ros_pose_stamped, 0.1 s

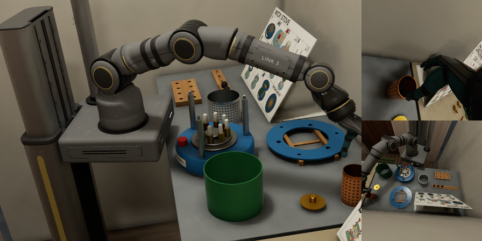R 683 -201 124, 0 0 -100, 86 -50 0, 74, tips 12 -4 104, 20 82 105, 6 82 105. Base. Camera 451 -1140 734, -17 87 -46, 99 14 -10
pose: {position: {x: 0.6833, y: -0.2007, z: 0.1239}, orientation: {x: -0.867, y: -0.498, z: -0.001, w: 0.000}}
gripper: {position: 0.0738}
thumb: {thumb_x: 0.0125, thumb_y: -0.0041, thumb_z: 0.1043}
index: {index_x: 0.0201, index_y: 0.0822, index_z: 0.1053}
middle: {middle_x: 0.0057, middle_y: 0.0823, middle_z: 0.1051}
base: {forward: 0.0000, left: 0.0000, turn_left: 0.000}

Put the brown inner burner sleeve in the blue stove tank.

pose: {position: {x: 0.6801, y: -0.1988, z: 0.1169}, orientation: {x: -0.867, y: -0.498, z: -0.001, w: 0.000}}
gripper: {position: 0.0740}
thumb: {thumb_x: 0.0127, thumb_y: -0.0039, thumb_z: 0.1045}
index: {index_x: 0.0206, index_y: 0.0816, index_z: 0.1059}
middle: {middle_x: 0.0057, middle_y: 0.0823, middle_z: 0.1050}
base: {forward: 0.0001, left: -0.0002, turn_left: 0.000}
